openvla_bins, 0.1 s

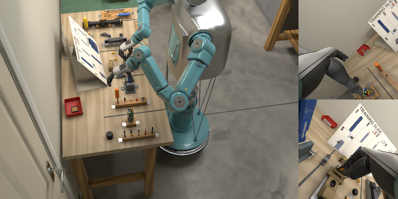R -152 -268 2064, -11 62 78, -98 7 -19, 2, tips 15 36 124, 23 53 126, 6 54 125. L -143 -92 1653, -2 62 78, 99 -11 12, 96, tips 15 12 123, 21 -106 124, 4 -106 125. Base. Camera 2375, 2 -62 -78

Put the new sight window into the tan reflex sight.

128 128 128 128 128 128 0 128 128 128 128 128 128 128 128 128 128 128 128 128 128 128 255 128 128 128 128 128 128 128 128 128 128 128 128
